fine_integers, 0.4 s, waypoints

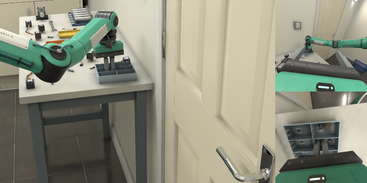R 723 -208 16, 0 -5 -100, -94 33 -2, 8. L 462 135 349, 32 -94 -7, -95 -33 2, 110. Camera -167 -1612 714, 53 73 -43, 80 -59 -2
72289,-20842,1554,18014,-25358,680,796,46238,13451,34873,15154,-10611,13927,11000

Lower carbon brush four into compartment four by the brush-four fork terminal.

72266,-20850,1536,18015,-25326,681,1097,46310,13445,34830,15151,-10619,13932,11000
